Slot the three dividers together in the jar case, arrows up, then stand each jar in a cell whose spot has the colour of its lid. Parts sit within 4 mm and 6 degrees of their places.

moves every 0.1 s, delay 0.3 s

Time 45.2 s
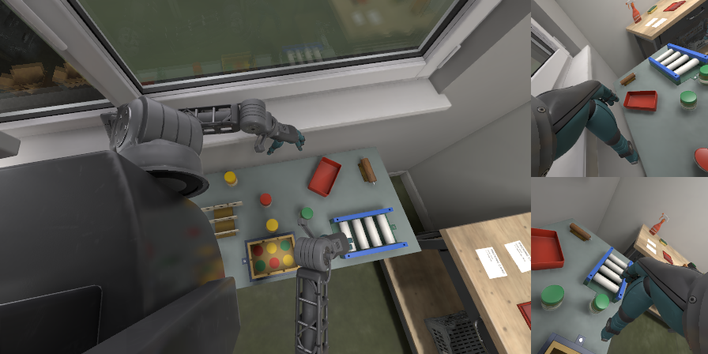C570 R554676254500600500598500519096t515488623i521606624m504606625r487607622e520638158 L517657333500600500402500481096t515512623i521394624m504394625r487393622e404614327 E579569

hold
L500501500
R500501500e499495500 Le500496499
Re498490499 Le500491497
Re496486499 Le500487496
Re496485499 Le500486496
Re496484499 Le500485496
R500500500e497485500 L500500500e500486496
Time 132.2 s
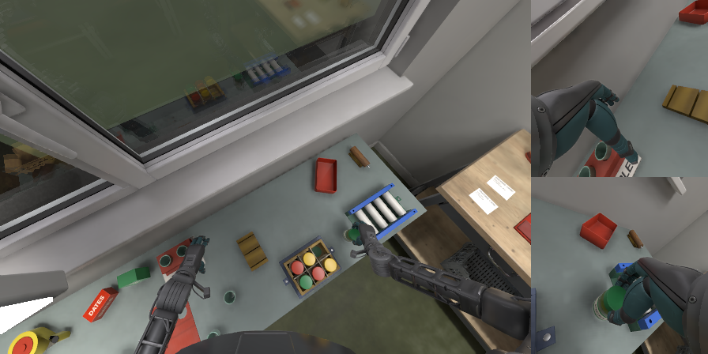C568 R601726269501600500526500597049t515512625i524576626m506576625r490540566e632603212 L438705248500600500500500400096t515512623i521394624m504394625r487393622e419615145 E500569

Rt501514499i499494499m500493499r500500499
Rt502528495i498489497m499486496r500500497
R500500500t503537491i498484496m499482495
Ri498483495m499485495r500500497
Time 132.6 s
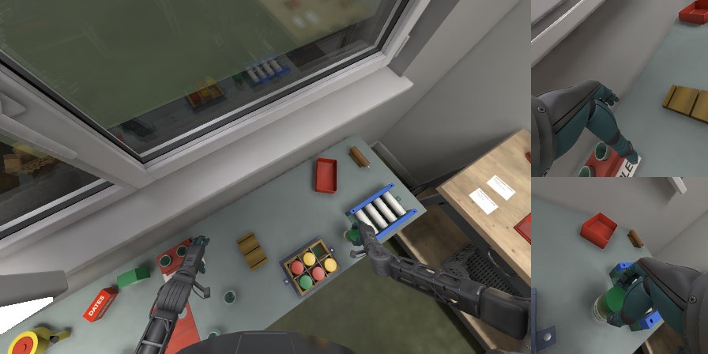C568 R601727269500600500526500597048t515512624i524573626m507576625r490540566e632603212 L438705247500600500499500400096t515512623i521394624m504394625r487393622e419615145 E500569

R500498501t503535491i498481495m500483495r500500497
R500488500
R500475500r500501497
R499460500
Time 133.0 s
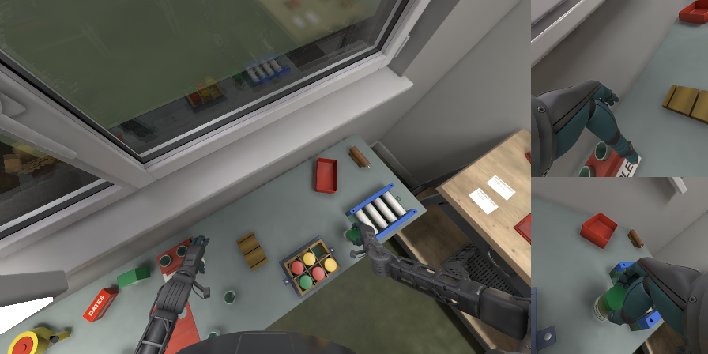C568 R600726269500600500526500597044t514514624i524573625m506574625r490540562e632603212 L438705247500600500499500400096t515512623i521394624m504394625r487393622e419615145 E500569

R495449499t503532492i498483496m500485495r500501497
R484447494t504536490i498481495m500483494
R474453489r500501498
R461466483r500501498
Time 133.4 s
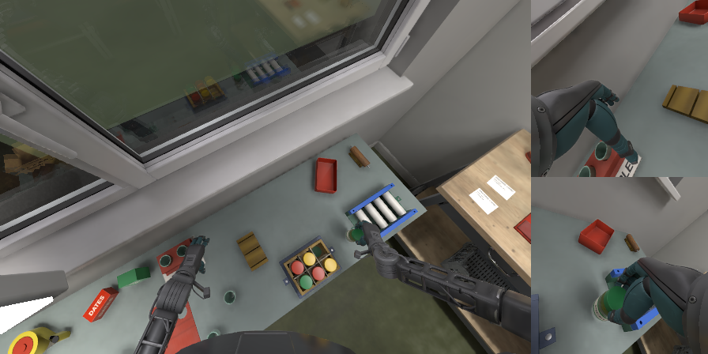C568 R599712269501600500526500597044t514514624i524573625m506573625r490541559e637591211 L438705247500600500499500400096t515512623i521394624m504394625r487393622e419615145 E500569

R453478480
R448490478
R447498478e490533501
R449506478500499500500
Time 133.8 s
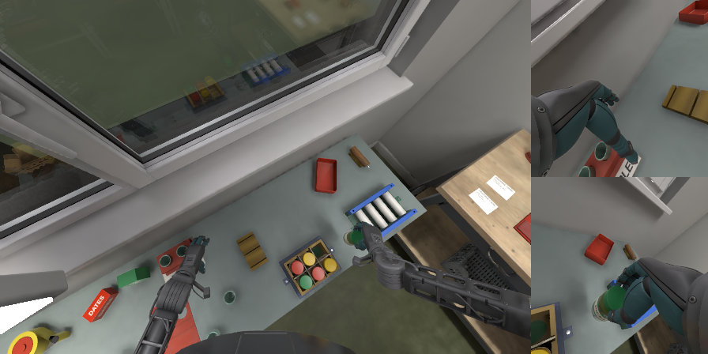C568 R585697262501600500526500597044t515514624i525573625m507574625r490542556e639586210 L438705247500600500499500400096t515512623i521394624m504394625r487393622e419615145 E500569

R455513481
R470520486
R485521494499500501500
R495513499
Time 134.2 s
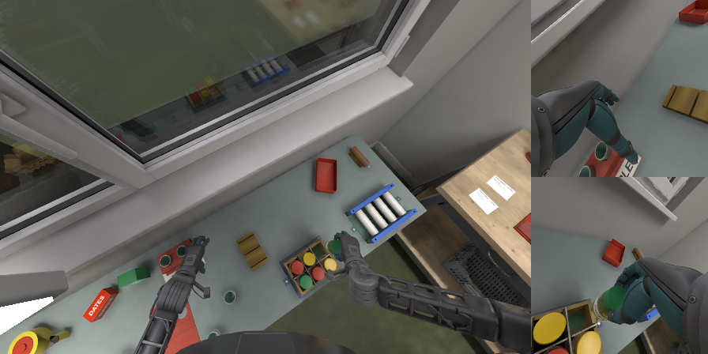C568 R562700253501600500525500597044t515514624i525573625m507573625r490542556e633602210 L438705247500600500499500400096t515512623i521394624m504394625r487393622e419615145 E500569

R499504500
hold
hold
hold
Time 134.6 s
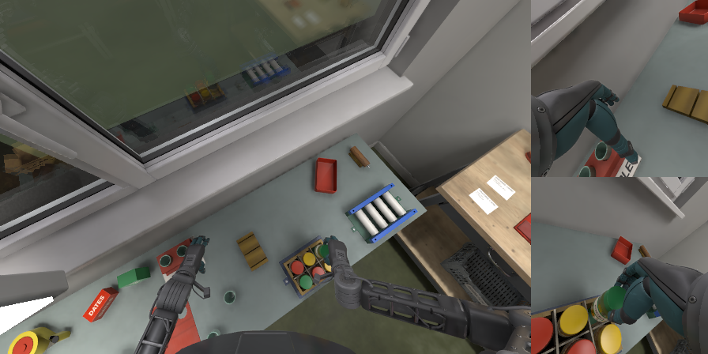C568 R560705252500600499525501597044t515514624i525573625m507574625r490542556e629608210 L438705247500600500499500400096t515512623i521394624m504394625r487393622e419615145 E500569

R500503500500500499500
R500507500500500498500
R499513500
R500518500
R500524500
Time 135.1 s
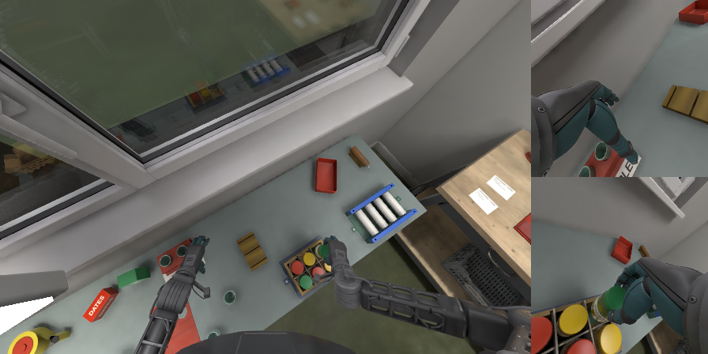C568 R560706252501600499525500597044t515514624i525573625m507574625r490542556e629610210 L438705247500600500499500400096t515512623i521394624m504394625r487393622e419615145 E500569

R500528500e489514503
R500528500
R500525501
R500518500
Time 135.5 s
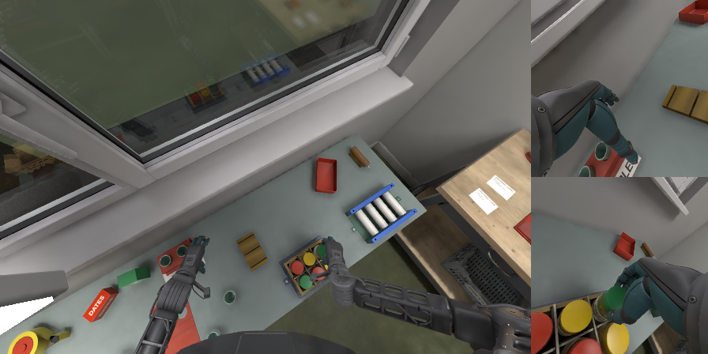C568 R560716252502600499525500597044t515514624i525573625m507574625r490542556e625615210 L438705247500600500499500400096t515512623i521394624m504394625r487393622e419615145 E500569

R500511500
hold
R500501500
hold
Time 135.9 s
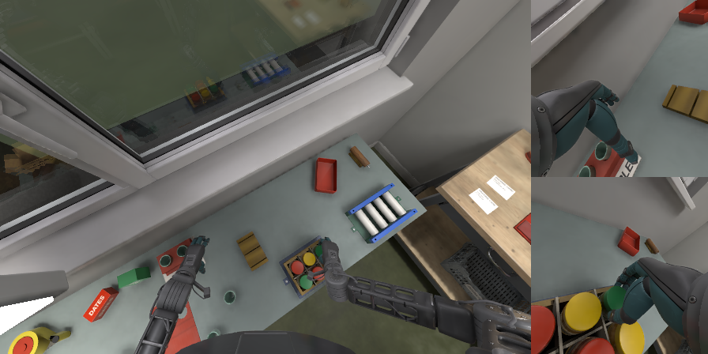C568 R560725252501600499525500597044t515514624i525573625m507573625r490542556e622619210 L438705247500600500500500400096t515512623i521394624m504394625r487393622e419615145 E500569

hold
Rt503527494i498486497m499487496
R500500500t501509499i499495499m500496499
Rt500499500i500501500m500501500
R500499500t500497500i500503500m500503500
R500492500t500496500i500505500m500505500
R500483500t500488500i500517500m500515500r500499504
R500471499t500492500i499514500m500513500r500499505
R500463496t500496500i499509500m500509500r500500507
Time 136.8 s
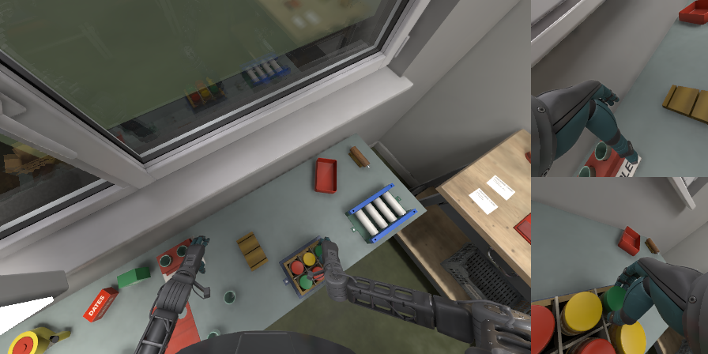C568 R560725252502600499525500597049t515511624i525575625m507576625r490542556e622619210 L438705247500600500499500400096t515512623i521394624m504394625r487393622e419615145 E500569

R498458490m500502500r500499506e515479499
R496457485t500502500r500499505e514480498
R495460481e511483496
R495466478
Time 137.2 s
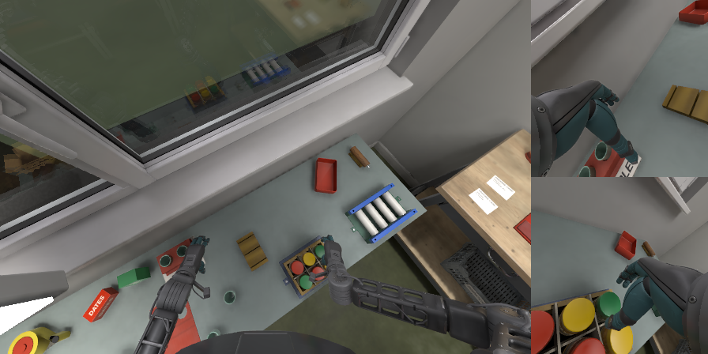C568 R560712251502600499525500597071t515503625i524589626m507589625r490542562e627611209 L438705247500600500499500400096t515512623i521394624m504394625r487393622e419615145 E500569

R495475480
R496483485
R498491493
hold
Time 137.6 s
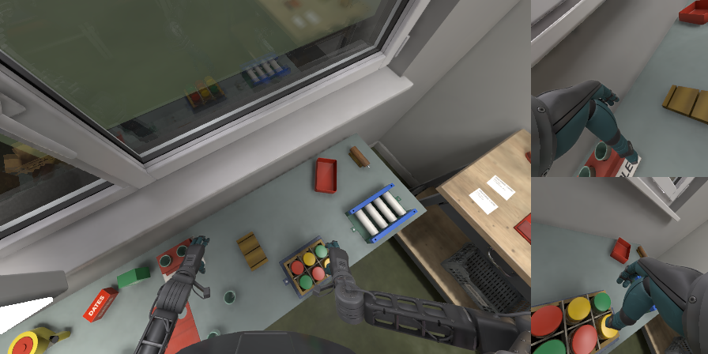C568 R558696243501600499525500597069t514505625i524589626m507589625r490541566e631605207 L438705247500600500499500400096t515512623i521394624m504394625r487393622e419615145 E500569

hold
hold
hold
hold
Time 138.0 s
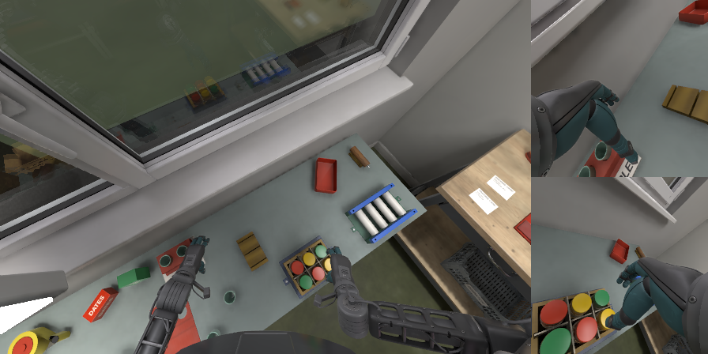C568 R557692240502600499525500597069t514505625i524589626m507589625r490541566e632604206 L438705247500600500499500400096t515512623i521394624m504394625r487393622e419615145 E500569

hold
hold
hold
hold
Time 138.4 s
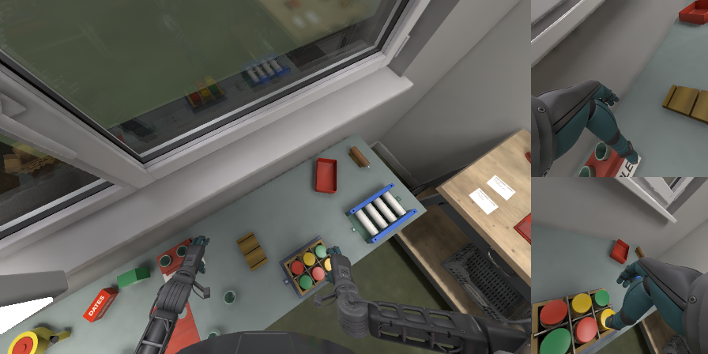C568 R557692240502600499525500597069t514505625i524589626m507589625r490541566e632604206 L438705247500600500499500400096t515512623i521394624m504394625r487393622e419615145 E500569

hold
hold
hold
hold
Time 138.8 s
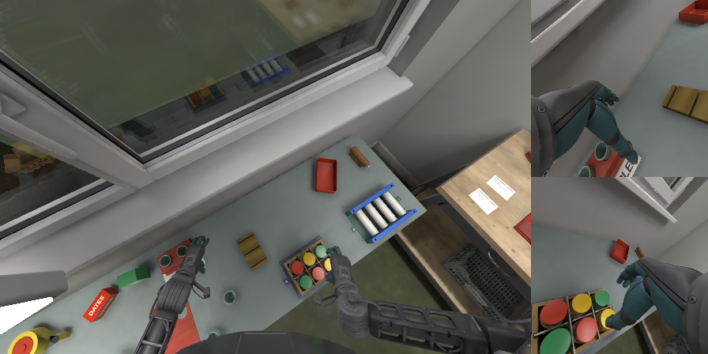C568 R557692240502600499525500597069t514505625i524589626m507589625r490541566e632604206 L438705247500600500499500400096t515512623i521394624m504394625r487393622e419615145 E500569

done
